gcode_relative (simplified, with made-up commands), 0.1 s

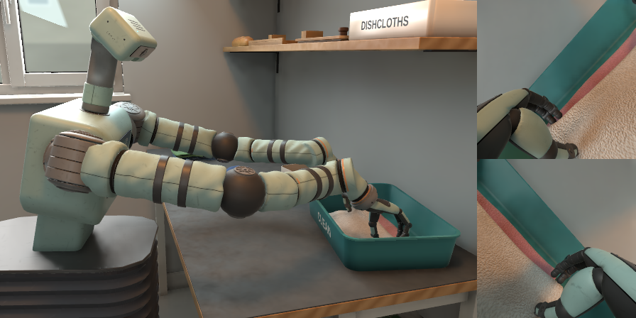R 770 -102 847, 17 0 -98, 98 0 17, 40, tips 13 13 105, 18 66 105, 4 66 105. L 769 108 848, 17 0 -98, -98 0 -17, 40, tips 13 -13 104, 18 -66 105, 3 -66 105. Base. Camera 348 -1025 1272, 7 97 -24, 100 -7 0

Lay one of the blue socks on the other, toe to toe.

T1 G91 G1 X-1.3 Y0.0 Z6.6 A0.0 B0.0 C0.0 S40.5
T2 G91 G1 X-1.0 Y0.3 Z6.6 A0.0 B0.0 C0.0 S39.8
